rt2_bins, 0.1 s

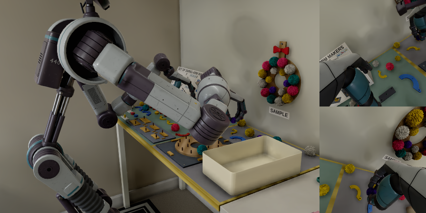R 764 -122 96, 1 -1 -100, 92 -40 1, 17, tips 21 39 153, 34 76 154, 9 77 154. L 641 173 151, 0 1 -100, -100 0 0, 119, tips 21 14 152, 30 -130 154, 6 -130 154. Base. Camera -213 -1272 620, 42 86 -29, 89 -45 -5

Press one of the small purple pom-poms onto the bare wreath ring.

0 112 123 128 127 128 142 250 128 128 128 128 128 128 128 128 128 128 128 128 128 128 128 0 128 128 128 128 128 128 128 128 128 128 128 128
